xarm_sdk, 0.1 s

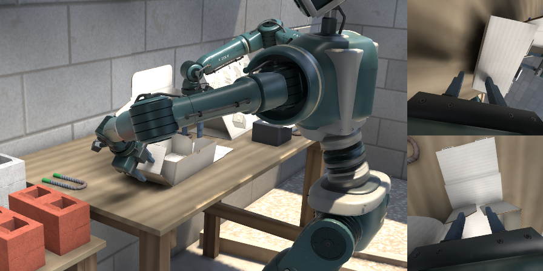R 500 -121 867, -2 -3 -100, -100 -6 2, 47. L 438 209 854, 2 -71 -70, 2 -70 71, 48. Base. Camera -424 1324 1398, 50 -82 -30, -85 -53 4
right.set_servo_cartesian([499.7, -121.5, 866.7, 178.9, -1.9, -86.8])
right.set_gripper_position(364)
left.set_servo_cartesian([437.6, 208.5, 854.2, 134.7, -0.1, 1.9])
left.set_gripper_position(371)
base.move(0.0, 0.0, 0.0)

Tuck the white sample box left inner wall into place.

right.set_servo_cartesian([499.0, -122.6, 861.7, 178.4, -2.1, -86.8])
right.set_gripper_position(362)
left.set_servo_cartesian([438.6, 187.5, 852.0, 133.3, -0.1, 1.9])
base.move(0.0, 0.1, 0.0)
